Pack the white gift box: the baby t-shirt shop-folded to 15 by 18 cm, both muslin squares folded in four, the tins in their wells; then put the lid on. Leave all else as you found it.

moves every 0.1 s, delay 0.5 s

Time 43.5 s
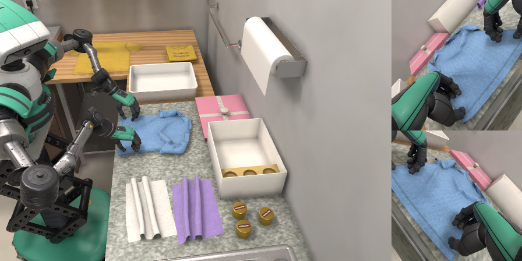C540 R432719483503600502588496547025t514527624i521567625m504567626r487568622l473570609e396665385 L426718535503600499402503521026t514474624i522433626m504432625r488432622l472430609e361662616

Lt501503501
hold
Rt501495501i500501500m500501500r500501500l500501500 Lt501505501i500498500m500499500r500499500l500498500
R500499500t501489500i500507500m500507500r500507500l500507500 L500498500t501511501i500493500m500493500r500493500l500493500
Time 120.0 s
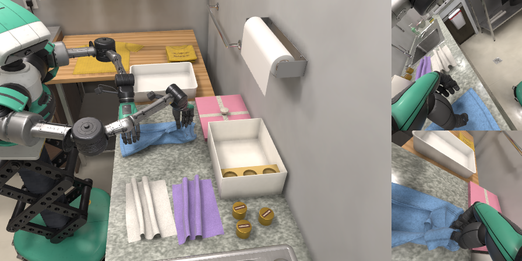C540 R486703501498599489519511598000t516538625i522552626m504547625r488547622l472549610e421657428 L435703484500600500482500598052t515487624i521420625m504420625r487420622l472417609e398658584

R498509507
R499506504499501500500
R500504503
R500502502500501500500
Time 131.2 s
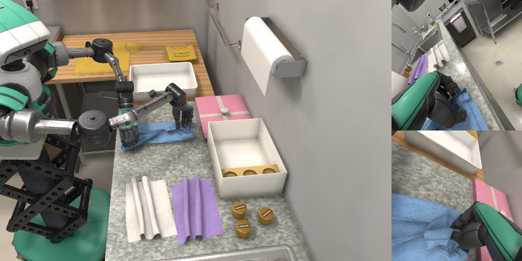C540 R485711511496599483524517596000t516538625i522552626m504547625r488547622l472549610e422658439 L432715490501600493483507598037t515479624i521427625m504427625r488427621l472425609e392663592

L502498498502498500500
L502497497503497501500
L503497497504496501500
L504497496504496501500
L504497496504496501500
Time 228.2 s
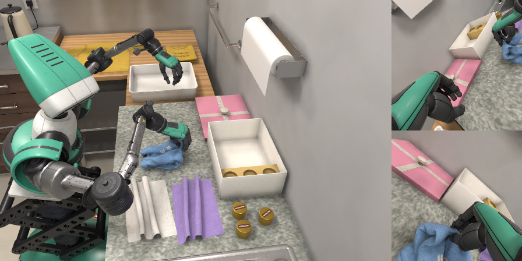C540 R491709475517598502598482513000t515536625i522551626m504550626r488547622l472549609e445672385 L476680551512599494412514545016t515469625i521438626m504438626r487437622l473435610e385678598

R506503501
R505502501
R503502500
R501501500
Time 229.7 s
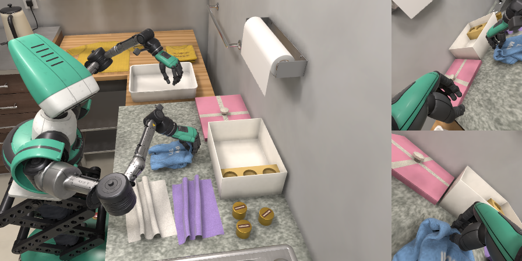C540 R499714476518598502597482513000t515536625i522551626m504550626r487548622l472550610e446676388 L476680551512599494412514545016t515469625i521438626m504438626r487437622l473435610e385678598

R498499499l501502500
R498499499
R497499499
hold
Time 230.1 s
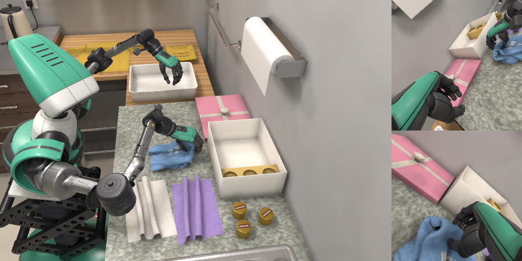C540 R498713476518598502597482513031t515524624i521570625m504568625r487569622l472570610e446676387 L476680551512599494412514545016t515469625i521438626m504438626r487437622l473435610e385678598

R498499500
hold
hold
hold
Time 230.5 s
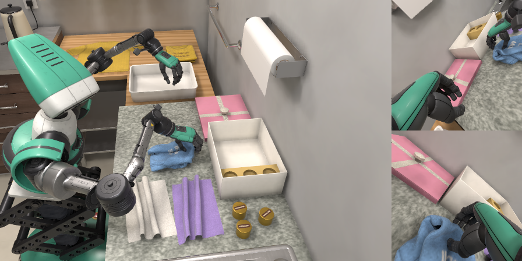C540 R497713476518598502597482513031t515524624i521570625m504570625r488571621l473572609e446676387 L476680551512599494412514545016t515469625i521438626m504438626r487437622l473435610e385678598

R500496500500499501500t500494500i500506500m500506500r500506500l500507500 L500502495500499500500t500505500i500495500m500495500r500495500l500495500
R500491500e499493501 L501504489t500510500i500489500m500490500r500489500l500490500
R499485499500498501500l500505500 L501508481501498501500t500513500i500487500m500487500r500487500l500489500
R499480498500497501500 L502510474501496502500l500491500
R500478497500496502500 L503512468500495502500
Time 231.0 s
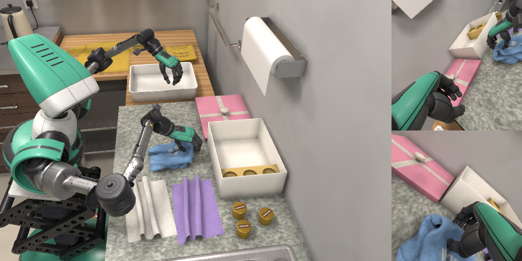C540 R497713476518598502597482513031t515524624i521570625m504570625r488571621l473572609e446676387 L476680551512599494412514545016t515469625i521438626m504438626r487437622l473435610e385678598

R500478496500495502500 L503512465500496501500
R499483494499495501500 L502511464501496501500
R498487491499495501500 L502510464501496501500
R497489485500494502500 L502509464500497501500e520494490
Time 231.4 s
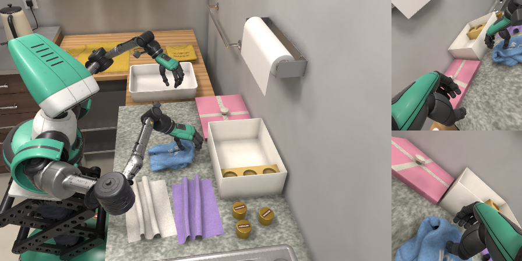C540 R496709476517599502597483515042t515518624i521576625m504576625r488576621l473579609e446673387 L476682547512599495411513544034t515477625i521429626m504429626r487428622l473426610e386678598

R496490478500493502500 L502508463500497500500
R494491470499493501500e482501472 L502507463500497500500
R493492464499493501500e477502468 L502508464500498500500
R492494458500493502500 L502507464500498500500
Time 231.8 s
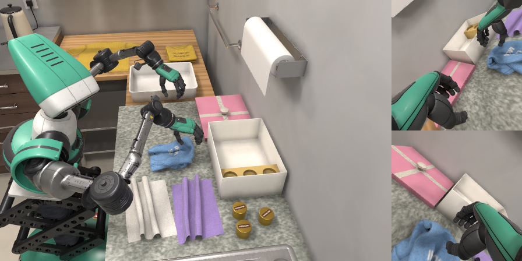C540 R496701474514599503597486522043t515518624i521576625m504576625r488577621l473579609e444671385 L478687532510599496408510537043t515482625i521424626m504424626r487424622l473422610e394678595

R491495454500493502500 L502505464500498500500
R490497454499493501500 L502506468
R491497457499494501500 L502504472500499500500
R493498467499495501500 L501502479
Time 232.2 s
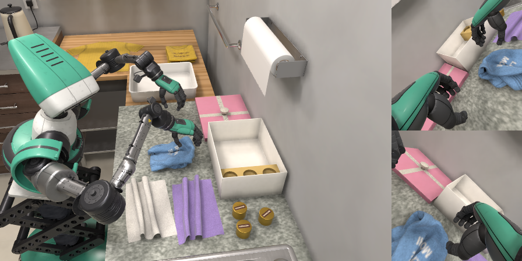C540 R495697467512599504595488530043t515518624i521576625m504576625r488577621l473579609e439671376 L478691518509600497406509533043t515482625i521424626m504424626r487424622l473422610e403675590

R496499478499497501500 L500500487500499500500
R498500490500498501500 L500500494
R499500497
hold
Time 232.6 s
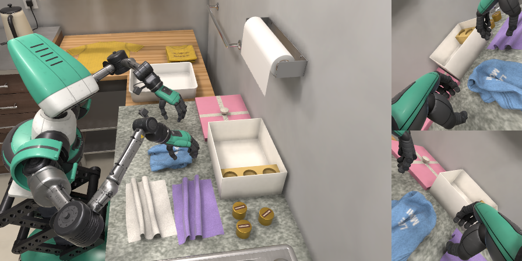C540 R490695446509599504590490541043t515518624i521576625m504576625r488577621l473579609e426675361 L480694501508600497405509531043t515482625i521424626m504424626r487424622l473422610e413674582

hold
B499501500
B494507500
B486516501
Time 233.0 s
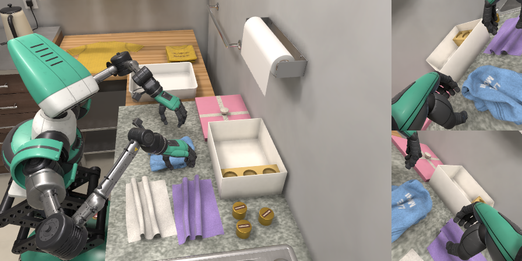C540 R488694435508600504588491546043t515518624i521576625m504576625r488577621l473579609e418678356 L480695494508600498405509529043t515482625i521424626m504424626r487424622l473422610e418673577

B479525501
B474531501
B472533501
B475529502
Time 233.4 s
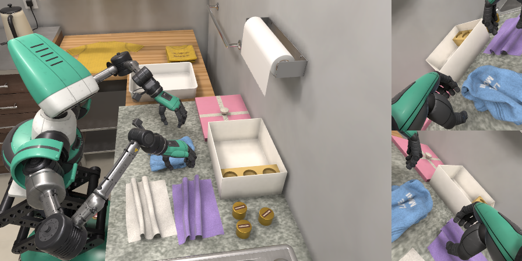C540 R488695435508600504588491547043t515518624i521576625m504576625r488577621l473579609e417678356 L480695495508600498405508529043t515482625i521424626m504424626r487424622l473422610e418673578

B482521501
B491511500
hold
hold
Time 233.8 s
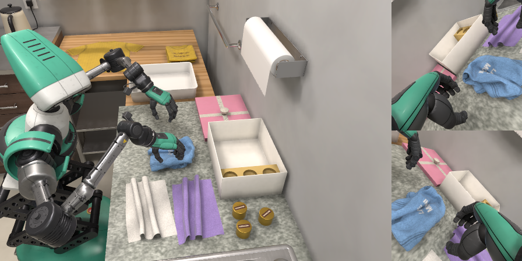C540 R476694446508600504588491547043t515518624i521576625m504576625r488577621l473579609e408678364 L468695505508600498405509529043t515482625i521424626m504424626r487424622l473422610e408673586

hold
hold
hold
hold
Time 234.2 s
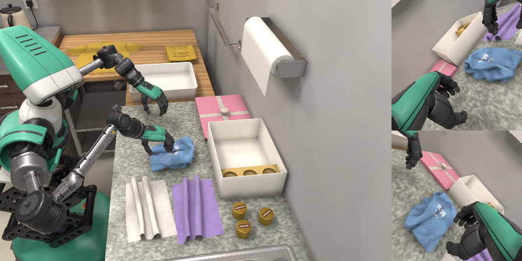C540 R469694453508600504588491547043t515518624i521576625m504576625r488577621l473579609e399678373 L460694513509600497405509529043t515482625i521424626m504424626r487424622l473422610e398673595

hold
hold
R500500500 L500500500
Re497495499 Le497496500
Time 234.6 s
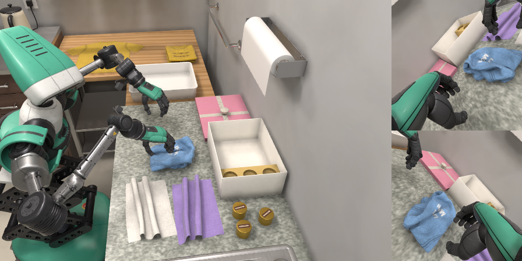C540 R469694453508600504588491547043t515518624i521576625m504576625r488577621l473579609e399678373 L461695512508600498405509529043t515482625i521424626m504424626r487424622l473422610e398673595

R500501500e495490499 L500501500e495492501
Re494486499 Le494489501
Re494488499 Le494491501
Re493484499 L500500500e492487500
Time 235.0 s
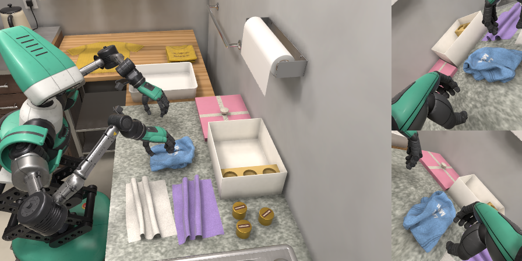C540 R469694453508600504588491547043t515518624i521576625m504576625r488577621l473579609e399678373 L461695512508600498405509529043t515482625i521424626m504424626r487424622l473422610e398673595

Re493481499 Le492485500
Re493482499 Le493486500
Re494483499 Le493488500
Re494482500 Le493486499
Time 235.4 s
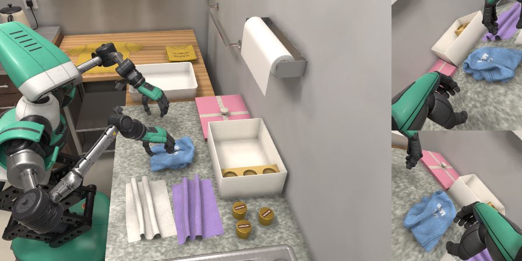C540 R469695453507600504588491547043t515518624i521576625m504576625r488577621l473579609e398674373 L461695512508600498405508529043t515482625i521424626m504424626r487424622l473422610e397670595

Re495482500 L499500500e493485499
Re495483500 Le494486499
Re496485501 Le494488499
R500499501e496483501 L500499500e494486498
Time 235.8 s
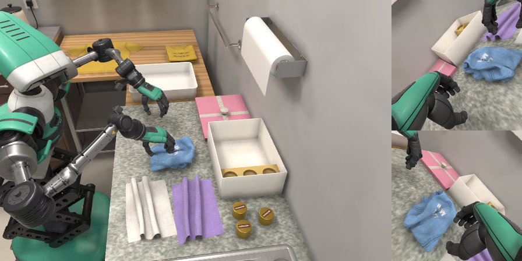C540 R469695453508600504588491547043t515518624i521576625m504576625r488577621l473579609e395667372 L461695512508600498405508529043t515482625i521424626m504424626r487424622l473422610e394664595

Re496480501 Le494484498
Re496483501 Le495486498
R499500500e497489500 Le496491499
Re498493500 L500499500
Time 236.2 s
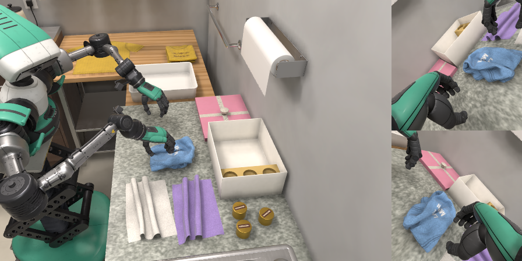C540 R469695453508600504588491547043t515518624i521576625m504576625r488577621l473579609e392659372 L461695512508600498405508529043t515482625i521424626m504424626r487424622l473422610e391658594

R500500500
hold
hold
hold
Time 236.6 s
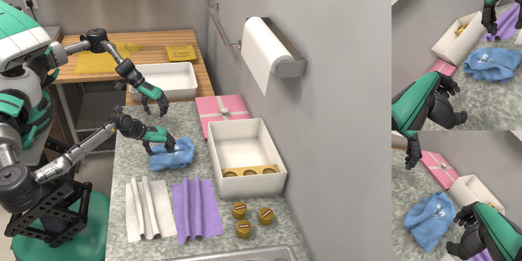C540 R469694453508600504588491547043t515518624i521576625m504576625r488577621l473579609e391651373 L461695512508600498405508529043t515482625i521424626m504424626r487424622l473422610e388651593

hold
hold
R498499501501501500500t500498500i500502500m500502500r500502500l500502500 L501499495498501500500t500501500i500499500r500499500l500499500
R496499502503502501500 L502500489497501501500
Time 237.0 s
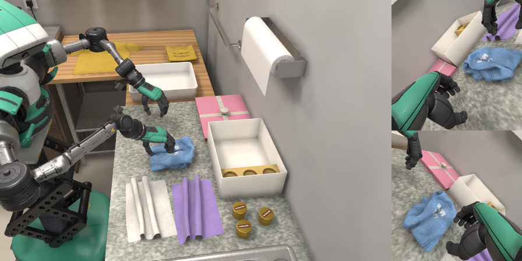C540 R469695453508600504588491547043t515518624i521576625m504576625r488577621l473579609e391650373 L461695512508600498405508529043t515482625i521424626m504424626r487424622l473422610e388650593

R494501504504502502500i500501500 L503501481496502502500
R492503506505503503500 L505502475494503502500
R492505506506504503500 L506504473494503502500
R492506506506504503500 L505507473494502502500e511505485
R492508505505503502500 L505508475494502501500e509505487
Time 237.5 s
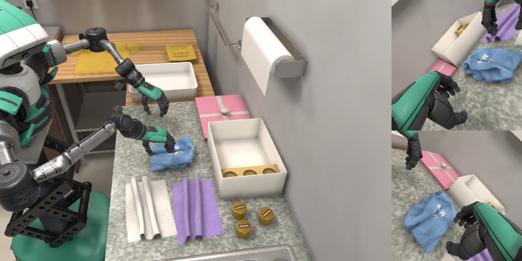C540 R469694453508600504588491547043t515518624i521576625m504576625r488577621l473579609e391650373 L461695512508600498405509529043t515482625i521424626m504424626r487424622l473422610e388650593

R493510505504502502500 L504510478495502501500
R495512504503502502500 L503512481496501501500
R497513503502501501500 L503512483497501500500
R498516501 L502514487
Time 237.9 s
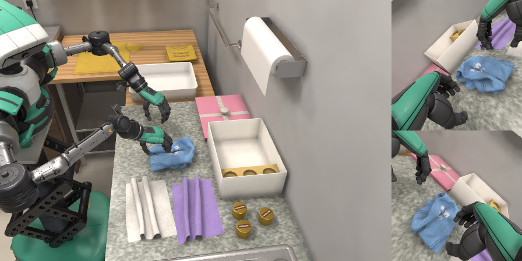C540 R466696456504599512590491542047t515516624i521578625m504578625r488578621l473580609e389650372 L463696501505599489406508532044t515483625i521423626m504424626r487423622l473421610e393652587

R499518500501500500500 L501516489
R500520500 L500520492
R500522500 L500521494
R500519500 L500518496
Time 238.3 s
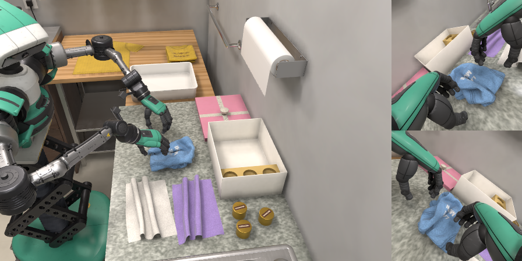C540 R463700458502598518592491538047t515516624i521578625m504578625r488578621l473580609e389652371 L465700492502598482406508534044t515483625i521423626m504424626r487423622l473421610e396655581

R500513500 L500512499
R499506500 L500506500
hold
hold
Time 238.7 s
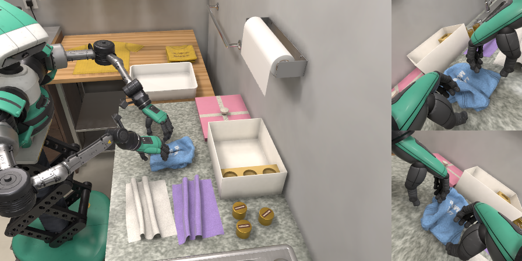C540 R463708458502598519592491537047t515516624i521578625m504578625r488578621l473580609e389654372 L466708486502598481407509535044t515483625i521423626m504424626r487423622l473421610e398660577

hold
R500502500 L500502501e500497500
R500505500 L500505501
R500507500 L499507501
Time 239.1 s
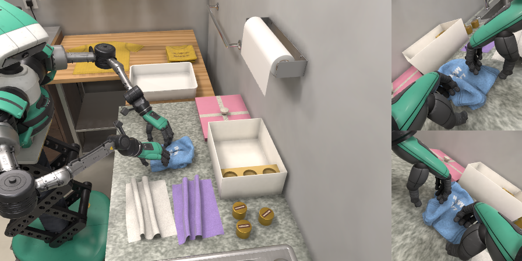C540 R463715458502598519592491537047t515516624i521578625m504578625r488578621l473580609e389656372 L466714485502598481407509535044t515483625i521423626m504424626r487423622l473421610e398663576

R500509500 L498509501
R500508501 L499507502
R500506500 L500506501
R500503500 L500505501
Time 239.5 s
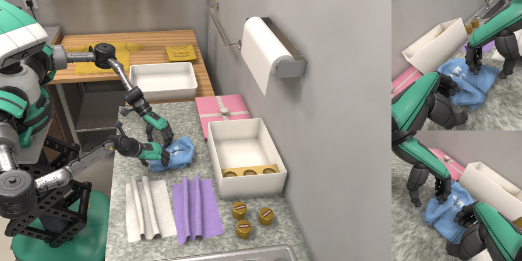C540 R463715458502598519592491537047t515516624i521578625m504578625r488578621l473580609e389656372 L466715485502598481407509535044t515483625i521423626m504424626r487423622l473421610e398662576

R500502500
hold
hold
R500501500t500502500i500498500m500498500r500498500l500499500 L499502501t500497500i500503500m500502500r500503500
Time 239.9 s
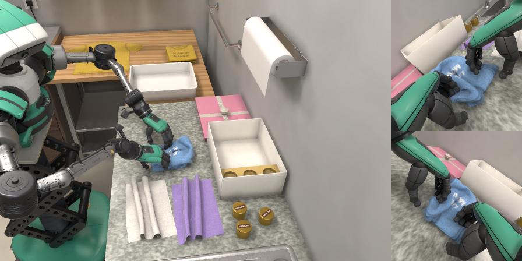C540 R463719458502598519592491537047t515516624i521577625m504578625r488578621l473580609e389657372 L465718485502598481407509535044t515483625i521423626m504423626r487423622l473421610e398664576

R500500500t500505500i500495500m500495500r500495500l500496500 L500501501t500495500i500506500m500505500r500506500l500503499
L500500500t500495500
R500499500t500504500i500495500m500496500r500495500l500496500 Lt500495500i500506500m500505500r500506500l500503500
Rt500504500i500495500m500496500r500496500l500496500 L499499499t500496500i500506500m500505500r500506500l500505500
Rm500496500r500496500l500496500 Lt500496500i500506500m500505500r500506500l500505500
Rt500503500i500495500m500496500r500496500l500496500 L500500500t500495500i500506500m500505500r500506500l500505500
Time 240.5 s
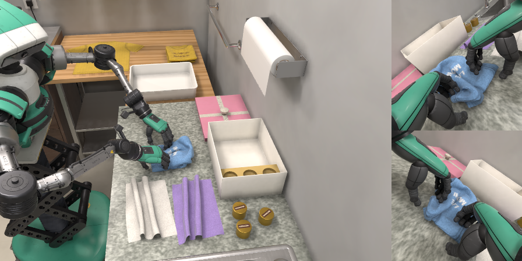C540 R463719458502598519592491537047t515516624i521577625m504578625r488578621l473580609e389657372 L465718485503598480407510535044t515483625i521424626m504424625r487423622l473421610e398664577

Rt500503500i500495500m500496500r500496500l500496500 Lt500495500i500506500m500505500r500506500l500505500
Rt499503500i500495500m500496500r500496500l500496500 Lt500495500i500506500m500505500r500506500l500505500
Rt499504500i500495500m500496500r500496500l500495500 Lt499495500i500506500m500505500r500506500l500505500
Rt500504500i500495500m500496500r500496500l500495500 Lt499495500i500506500m500505500r500506500l500505500
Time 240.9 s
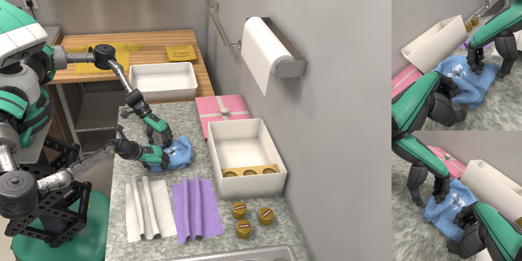C540 R463719458502598519592491537036t515521624i521571625m504573625r488572621l472575609e389657372 L465718485502598481407509534031t515477625i521431626m504429625r487431622l473425609e398664577

R501501500t500504500i500495500m500496500r500496500l500494500 Lt500495500i500507500m500505500r500506500l500505500
Rt500504500i500494500m500496500r500496500l500494500 Lt500495500i500507500m500505500r500506499l500505500
Rt500504500i500494500m500496501r500496500l500494500 Lt500494500i500507499m500505500r500506499l500505500
Rt500504500i500494500m500496501r500496500l500494500 Lt500494500i500507498m500505500r500506500l500505500
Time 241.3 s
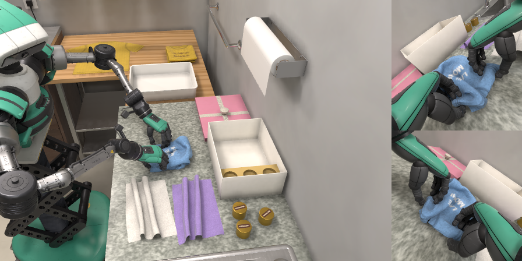C540 R463719458502598519592491537027t515525624i521566625m504568625r488567621l472570610e389657372 L465718485502598481407509535019t516471625i521439626m504435625r487439622l473432609e398664577

Rt500504500i500493499m500496500r500496500l500494500 Lt500494500m500505500r501505500l500505500
Rt500504500i500493499m500495500r500496500l500494500 Lt500492500m500505500l500505500
Rt500505500i500493499m500495500r500495500l501494500 Lm500505500l500505500
Rt500505500m500495500r500495500l501494500 Lt501496499m500506500r500501500l500505500
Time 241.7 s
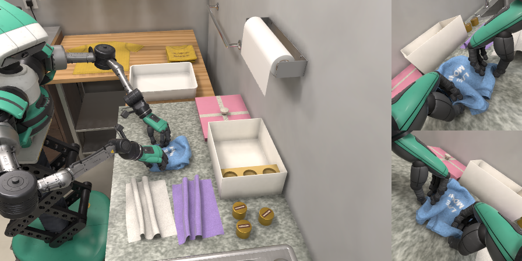C540 R463719458502598519592491537017t515529624i521560626m504563625r488563621l472563610e390657373 L465718485502598481407509535007t515465625i521446626m504441625r487446622l473438609e398664576

Rt500506500i500494499m500495500r500495500l501495499 Lt501491498m500504499l500505500
Rt500508499m500495500r500495500 Lt503472490i498514495m500508496
Rt500504499m500495500r500495500 Lt505455479i497522490m500512493
Ri499498499m500494499r500495500 Lt508447469i496528485m501515491
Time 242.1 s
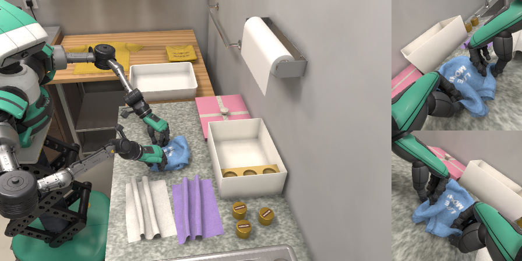C540 R463719458502598519592491537008t515533624i521554626m504558625r488558621l472556610e390657372 L465717485502598481407509535000t514463626i522449626m504446626r488452622l472444609e398664576

Rt501519495i498491497m500496498 Lm502515492
Rt504536485i497483492m501493495
Rt507550473i497475487m501489493
Rt507549471i496473485m501488493
